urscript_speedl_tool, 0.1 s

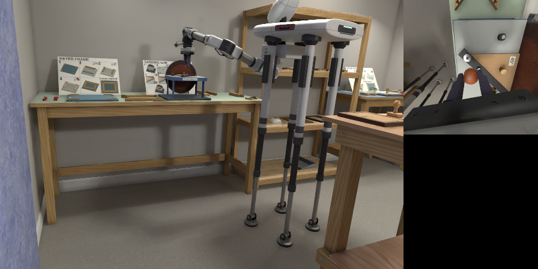R -104 42 2168, 0 100 1, -58 0 82, 31. Base. Camera 1111, 1 25 97, 100 -5 0

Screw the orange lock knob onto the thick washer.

speedl(in_tool([0.022, -0.008, 0.073, 0.01, -0.01, -0.04]), a=5)
rq_move(255)
set_base([0.000, 0.000, 0.00])
